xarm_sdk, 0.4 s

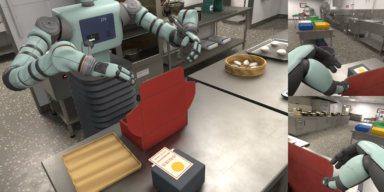R 598 -173 286, 4 68 -73, 97 16 21, 29, tips 13 18 105, 18 60 106, 3 60 106. L 626 55 297, 9 -75 -66, -99 -1 -13, 30, tips 13 -18 104, 18 -61 105, 4 -60 105. Base. Camera 1164 -509 591, -72 49 -49, 61 79 -10
right.set_servo_cartesian([597.8, -172.6, 286.1, 164.3, -40.5, 109.8])
right.set_gripper_position(308)
right.move_thumb(12.8, 18.4, 104.8)
right.move_index(17.6, 60.1, 105.5)
right.move_middle(3.4, 60.3, 105.7)
left.set_servo_cartesian([625.7, 55.1, 297.4, -169.1, -47.9, -97.9])
left.set_gripper_position(313)
left.move_thumb(12.7, -18.0, 104.4)
left.move_index(17.7, -60.6, 105.3)
left.move_middle(3.6, -60.2, 104.8)
base.move(0.0, 0.0, 0.0)

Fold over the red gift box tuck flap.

right.set_servo_cartesian([629.1, -157.8, 289.3, 168.6, -47.0, 98.7])
right.set_gripper_position(307)
right.move_thumb(12.8, 18.7, 104.3)
right.move_index(17.5, 60.3, 105.5)
right.move_middle(3.4, 60.3, 105.2)
left.set_servo_cartesian([630.7, 45.7, 289.3, -168.6, -47.4, -98.5])
left.set_gripper_position(309)
left.move_thumb(12.3, -18.5, 104.4)
left.move_index(17.7, -60.2, 105.5)
left.move_middle(3.5, -60.1, 104.7)
